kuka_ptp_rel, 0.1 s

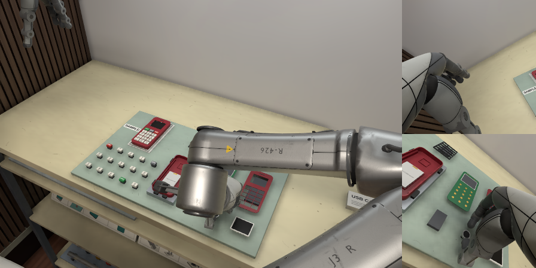R joints 109 74 -100 140 -115 75 -75, 451 -206 22, 0 0 -100, 98 -18 0, 10, tips 17 32 122, 18 69 124, 7 47 80, -11 44 72. L joints 87 68 -34 113 83 -108 60, 595 262 324, 0 0 -100, -100 0 0, 104, tips 9 10 133, 25 -112 135, 7 -113 135, -11 -113 131. Torso joints 554. Camera 25 -299 628, 73 23 -65, 32 -95 2

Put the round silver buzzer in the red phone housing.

R: GRIP(3.1)
R: SET_thumb({thumb_x 0.5, thumb_y 1.5, thumb_z 0.0})
R: SET_index({index_x 0.0, index_y -1.5, index_z 0.0})
